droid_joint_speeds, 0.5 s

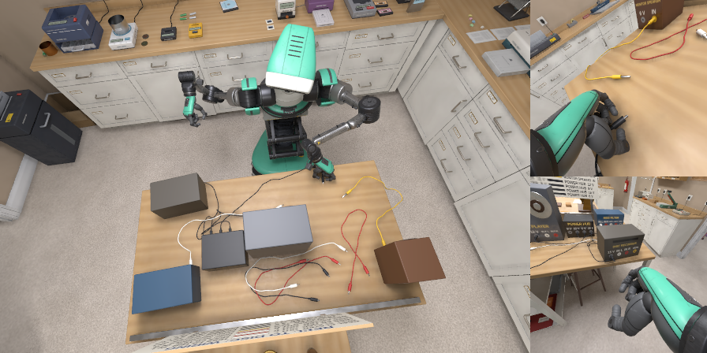R joints 147 135 -62 129 107 -103 41, 254 -461 156, 28 39 -87, 82 -58 0, 14, tips 17 26 107, 17 67 108, 6 44 74, -10 41 66, -21 39 59. L joints 130 28 -104 103 75 -103 144, 582 106 8, 22 -11 -97, -35 -94 2, 15, tips 17 -26 106, 17 -69 108, 6 -43 74, -10 -40 64, -21 -39 59. Torso joints 102. Base. Camera 1047 -177 1110, -43 0 -90, 11 99 -5

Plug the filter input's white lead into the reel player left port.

[0.00, 0.01, -0.01, 0.01, 0.00, 0.00, 0.00, 0.85, 0.000, 0.000, 0.000, 0.000, 0.000, 0.000, 0.000, 0.000, 0.000, 0.000, 0.000, 0.000, 0.000, 0.000, 0.000, -0.03, -0.27, 0.06, -0.28, -0.17, 0.37, -0.42, 0.84, -0.001, -0.006, -0.001, 0.000, 0.007, -0.003, 0.000, -0.002, 0.003, 0.000, 0.001, 0.004, -0.001, 0.001, 0.002, 0.003, 0.000, 0.000, 0.000]
